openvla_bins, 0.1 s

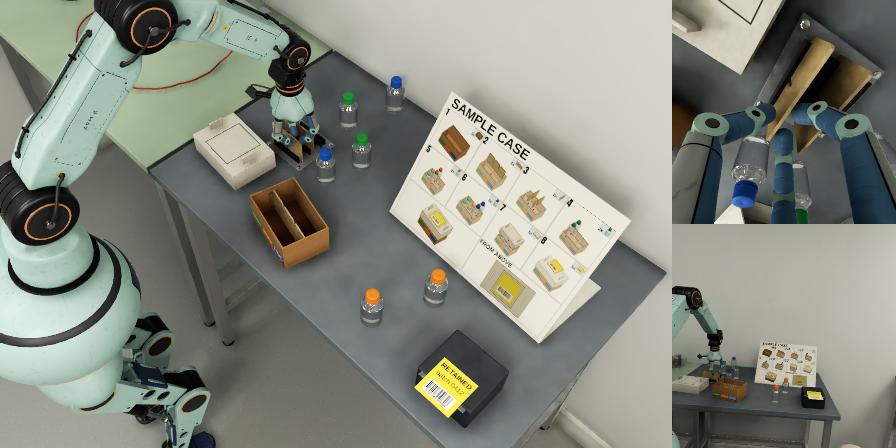R -92 -195 1575, 2 59 81, 72 -57 40, 17, tips 0 -17 147, 14 8 147, -15 8 146. Base. Camera 1217, -1 -60 -80

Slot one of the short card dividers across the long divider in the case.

128 128 128 128 128 128 22 128 132 128 125 126 128 131 126 128 128 128 128
